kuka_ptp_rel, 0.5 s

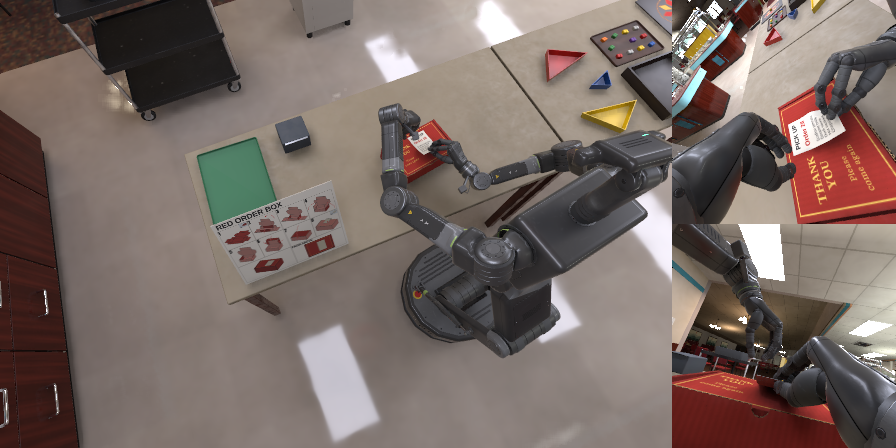R joints 35 31 -84 97 -73 -62 133, 489 -24 106, 81 42 -41, 50 -13 86, 0, tips 16 42 124, 22 51 126, 4 54 124, -13 47 121, -27 49 109. L joints 64 13 -51 57 78 -75 -50, 579 36 141, 0 0 -100, -18 98 0, 14, tips 15 -32 124, 21 -61 125, 4 -62 125, -12 -62 122, -27 -64 109. Torso joints 347. Base. Camera 10 654 1309, 32 -15 -94, -51 -86 -3

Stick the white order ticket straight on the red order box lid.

R: PTP_REL {A1 -0.09, A2 0.16, A3 0.00, A4 0.19, A5 -0.08, A6 -0.05, A7 0.00}
L: PTP_REL {A1 -1.03, A2 -2.52, A3 -0.95, A4 -0.72, A5 -1.64, A6 2.10, A7 1.12}
L: GRIP(14.2)
